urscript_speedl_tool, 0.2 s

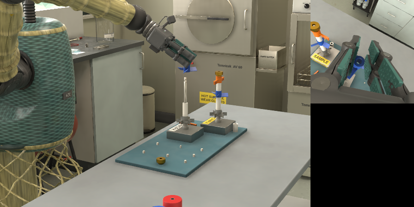R 105 322 1734, 78 58 -22, -27 0 -96, 20. Camera 627, 0 27 96, 100 1 0

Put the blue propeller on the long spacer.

speedl(in_tool([-0.100, -0.126, -0.116, -0.55, -0.01, 0.44]), a=5)
rq_move(255)
